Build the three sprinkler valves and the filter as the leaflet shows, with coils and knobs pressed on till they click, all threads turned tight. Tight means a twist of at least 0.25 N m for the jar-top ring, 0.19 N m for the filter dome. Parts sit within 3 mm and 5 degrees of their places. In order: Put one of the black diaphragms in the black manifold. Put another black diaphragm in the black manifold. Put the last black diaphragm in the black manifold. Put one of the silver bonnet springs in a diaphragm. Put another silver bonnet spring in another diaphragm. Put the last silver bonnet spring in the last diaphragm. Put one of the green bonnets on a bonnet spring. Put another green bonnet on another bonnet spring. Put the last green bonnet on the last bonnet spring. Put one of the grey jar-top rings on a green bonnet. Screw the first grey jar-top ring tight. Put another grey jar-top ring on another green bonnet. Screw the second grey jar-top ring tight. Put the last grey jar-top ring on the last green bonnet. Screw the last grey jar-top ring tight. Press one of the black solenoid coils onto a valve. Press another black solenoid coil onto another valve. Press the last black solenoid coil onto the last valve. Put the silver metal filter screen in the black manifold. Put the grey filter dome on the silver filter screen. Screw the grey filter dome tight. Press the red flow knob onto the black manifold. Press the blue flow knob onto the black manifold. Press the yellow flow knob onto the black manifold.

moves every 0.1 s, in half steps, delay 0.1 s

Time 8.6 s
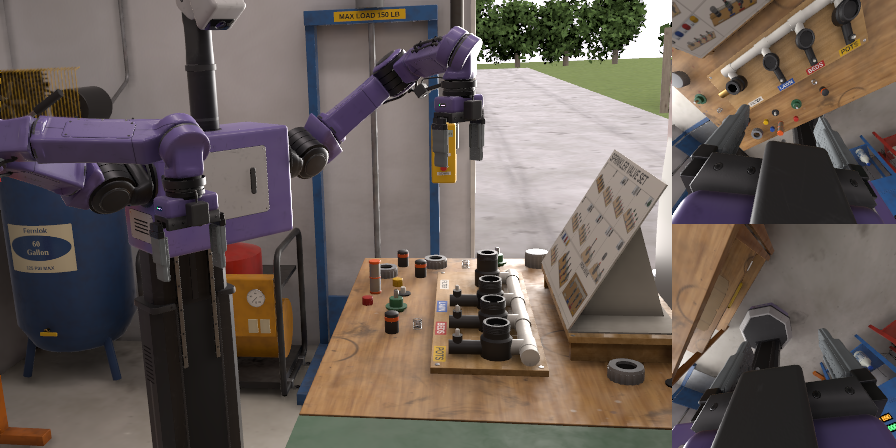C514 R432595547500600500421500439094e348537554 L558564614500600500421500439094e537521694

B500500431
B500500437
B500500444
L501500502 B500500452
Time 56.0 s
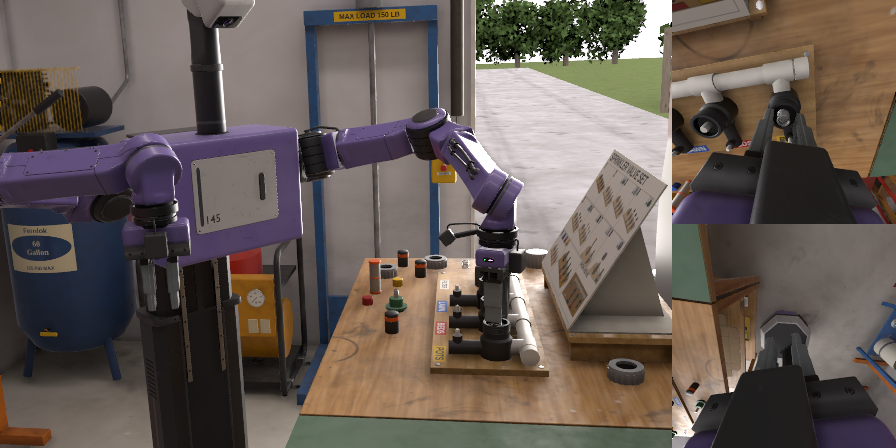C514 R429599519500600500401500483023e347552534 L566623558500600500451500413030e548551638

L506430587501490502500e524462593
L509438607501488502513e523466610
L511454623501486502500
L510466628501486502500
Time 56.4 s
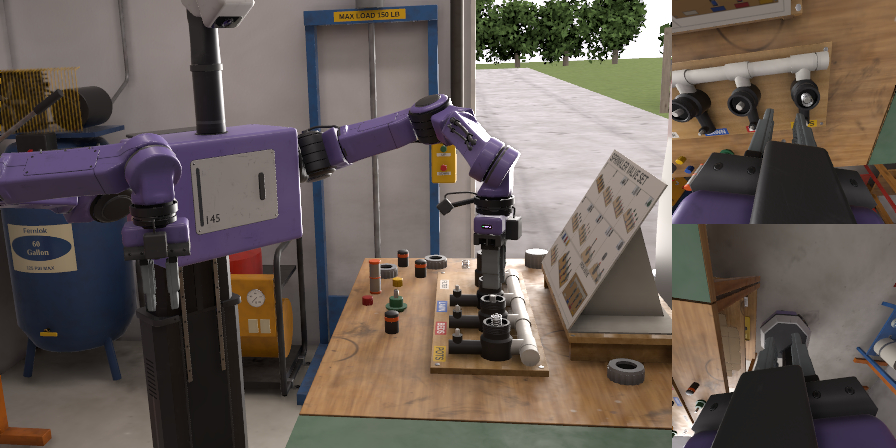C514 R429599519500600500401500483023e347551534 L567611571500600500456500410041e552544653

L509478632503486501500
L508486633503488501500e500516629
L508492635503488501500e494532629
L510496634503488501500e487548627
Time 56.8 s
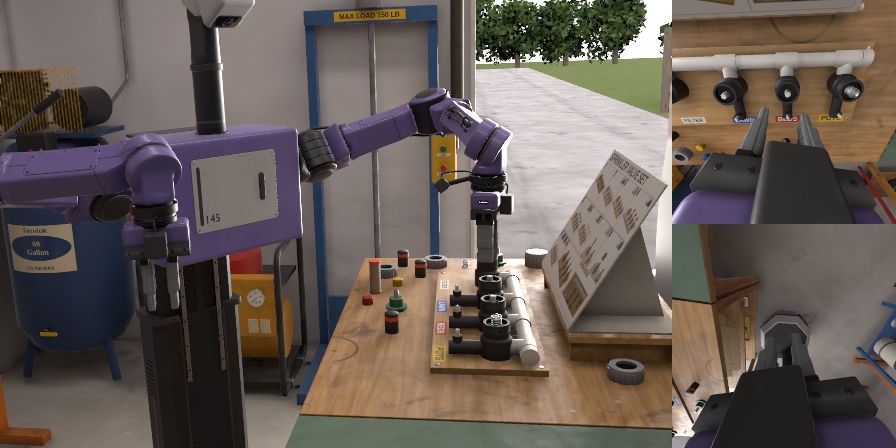C514 R429599519500600500401500483023e347552534 L569606594500600499464499407043e553543676

L510502634503486501500
L510508634503486501500
L509512632503486501500
L509516632503488501500
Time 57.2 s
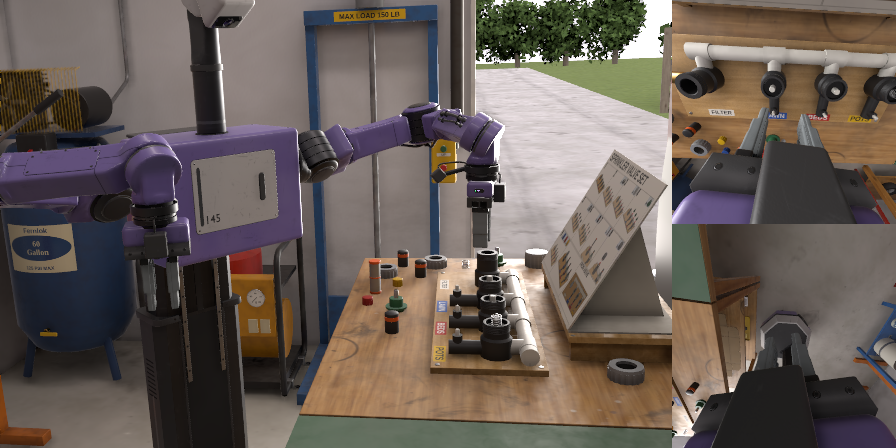C514 R429599519500600500401500483023e347552534 L570606617500600499471499404043e550553699

L509520632503488501500
L511524631502488499500
L511530631502486499500
L511532630502486499500
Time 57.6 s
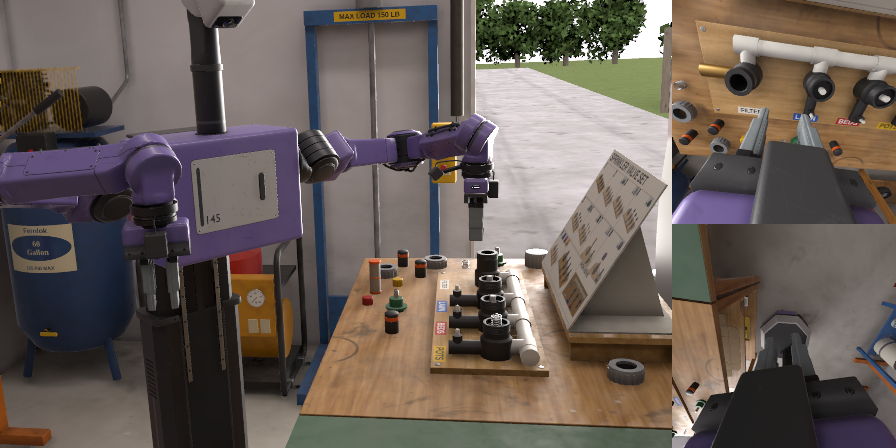C514 R429599519500600500401500483023e347552534 L572609641500600499479499402043e540572717

L509538630503486501500
L510542628504486501500
L509548626504486501500e416548539
L511552623504486501500e418542532
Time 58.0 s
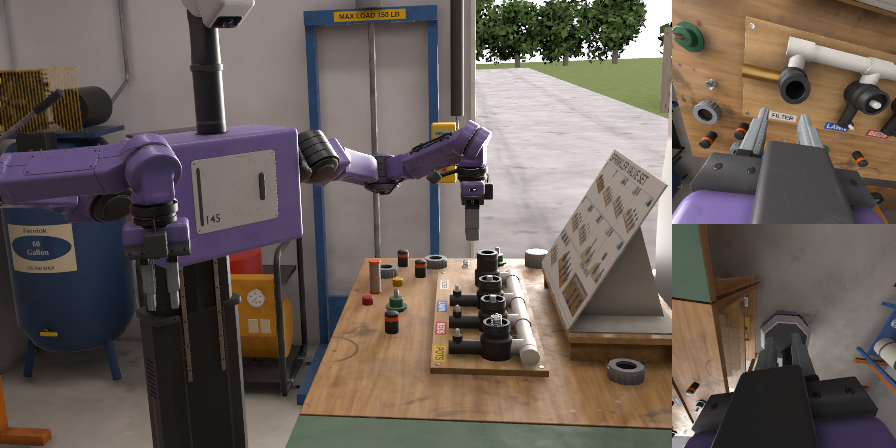C514 R429599519500600500401500483023e347552534 L574615663500600498487498401043e525587726

L510558621503488501500e419534528
L509564618502488499500e423528522
L507566606502488499500e432518519
L507564593502488499500e446510514
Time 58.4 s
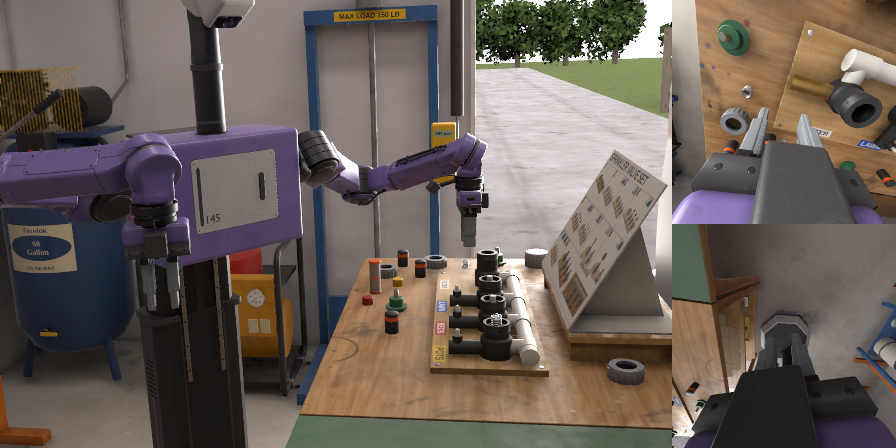C514 R429599519500600500401500483023e347551534 L576625684500600499495499400043e510594731

L505554570e462510507
L505542551502494499500e473514501
L503526528
hold
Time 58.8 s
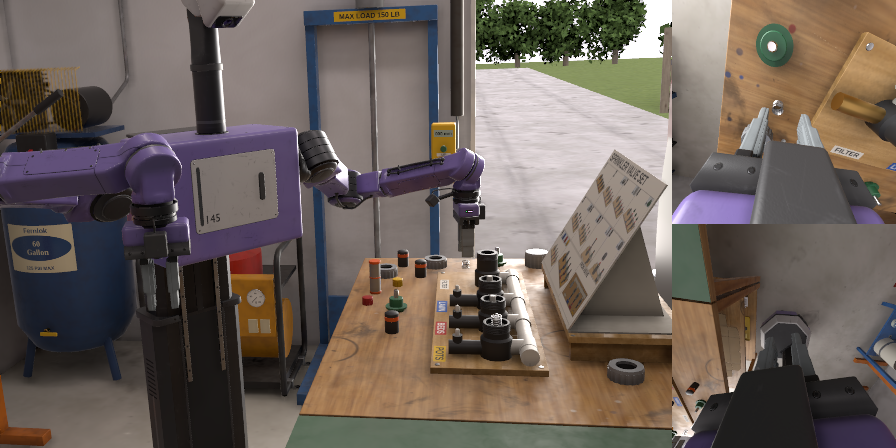C514 R429599519500600500401500483023e347551534 L577635698500600499500499400043e502597733

hold
hold
L500508500
L500516500e499498503
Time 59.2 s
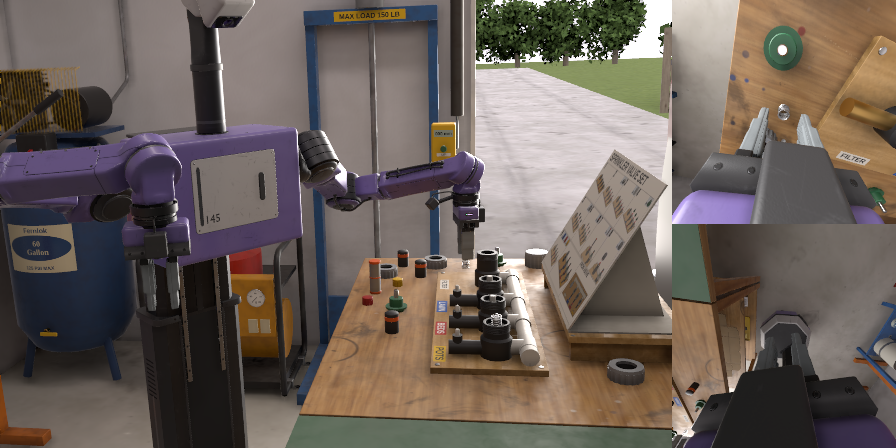C514 R429599519500600500401500483023e347552534 L577637700500600500501500400043e502598733

L500524500e499496503
L501524502e498492505
L501520502
L498514501
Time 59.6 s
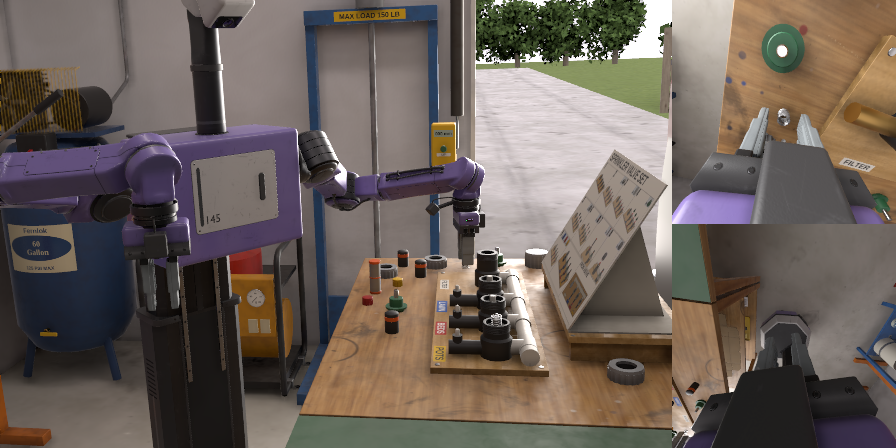C514 R429599519500600500401500483023e347552534 L577641700500600500501500400043e501597733

L500508500
hold
hold
L500500500500500500460
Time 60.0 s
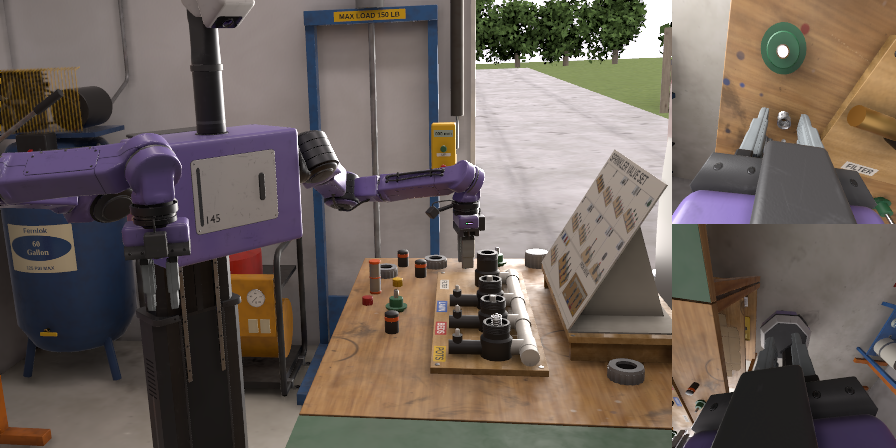C514 R429599519500600500401500483023e347552534 L577642700500600500501500400043e501597733

L500500500500500500460
L500500500500500500472
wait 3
L499482498
L498464494
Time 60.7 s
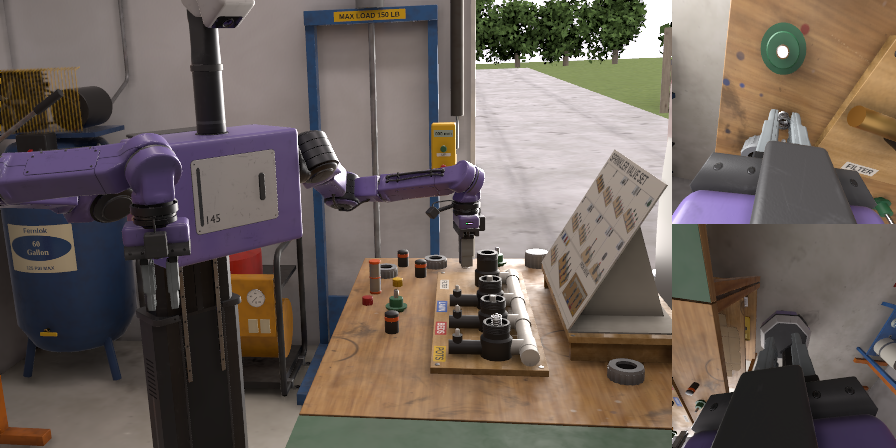C514 R429599519500600500401500483023e347552534 L577642700500600500501500400018e501597733

L498436482500504500500e517466511
L498420463500508500500e530458509
L499412437500512500500e548450505
L500418415501514502500e559444501
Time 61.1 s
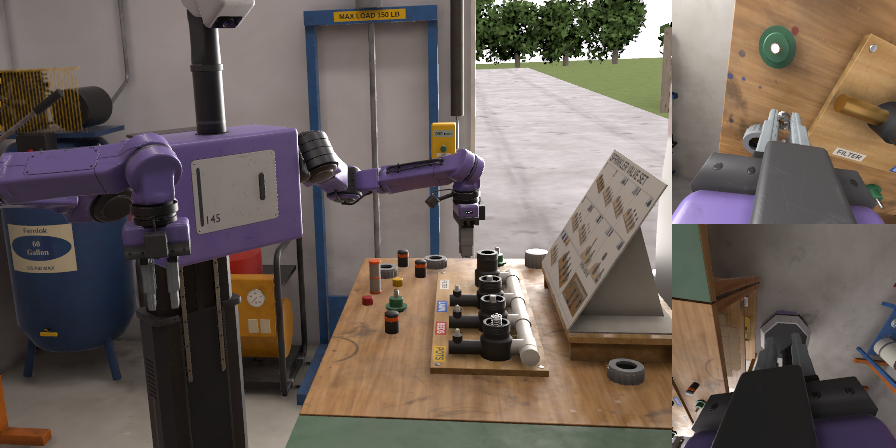C514 R429599519500600500401500483023e347552534 L577633697501600500499500400018e503592735

L498430397501516502500e571446490
L499440386499514503500
L497452380498514501500
L498462376498514501500
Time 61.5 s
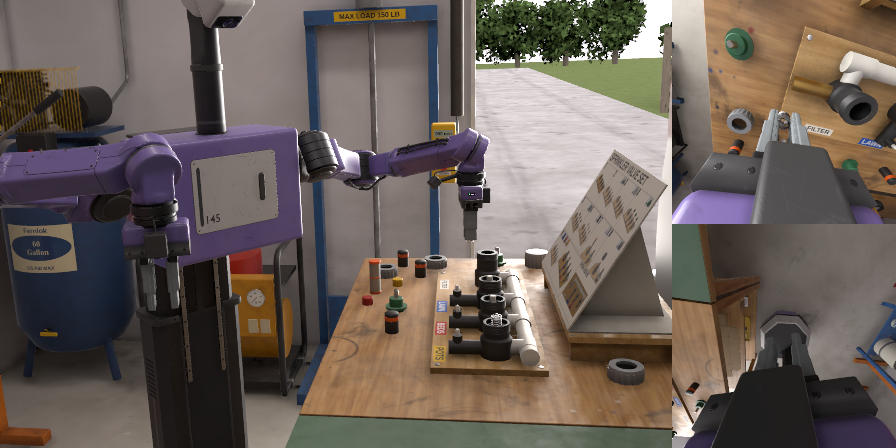C514 R429599519500600500401500483023e347552534 L577619680500600501490501400018e515583734

L499472374500514500500
L498480372500514500500
L498490372498514501500
L498498372497514499500
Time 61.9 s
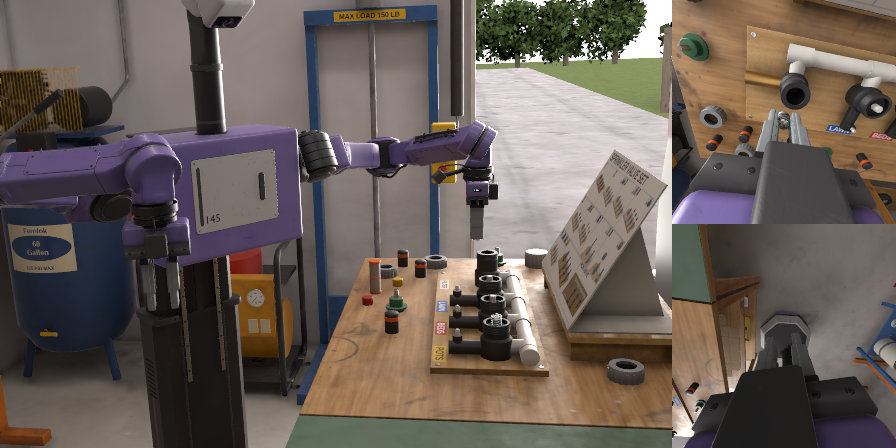C514 R429599519500600500401500483023e347552534 L576614658500600501482501402018e531574726

L499506374497514499500
L499514375497514499500
L500522388497512499500
L501526404497512499500
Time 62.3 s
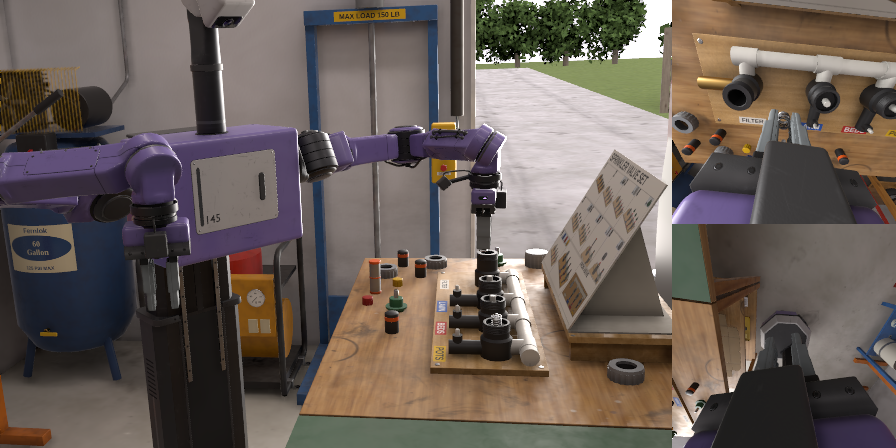C514 R429599519500600500401500483023e347552534 L576614635499600501473501404018e544565712

L499526430497508499500
L500522451497506499500
L502514474
hold
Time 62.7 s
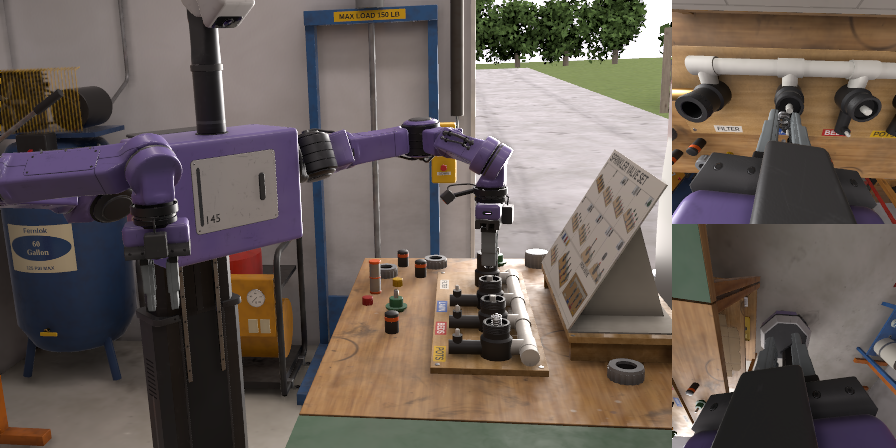C514 R429599519500600500401500483023e347552534 L576619621500600501468500405018e550560700

L502502499
hold
hold
hold
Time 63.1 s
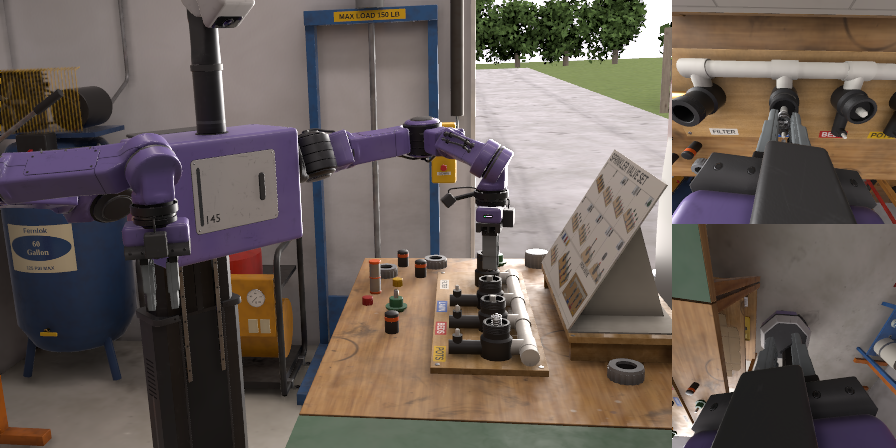C514 R429599519500600500401500483023e347552534 L576620619500600500467500405018e551560699

L500502500
L500506500
L500510500
L500512500
L500512500
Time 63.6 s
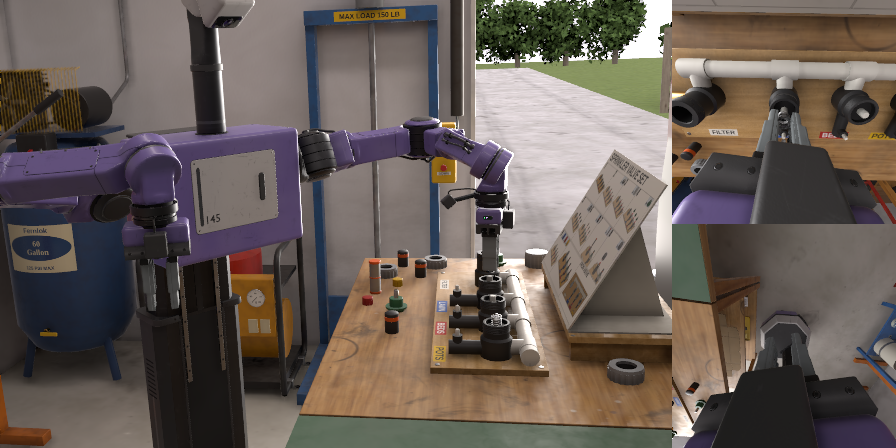C514 R429599519500600500401500483023e347552534 L576620619500600500467500405018e551560699

L500514500500502500500
L500514500
L500514500
L500512500
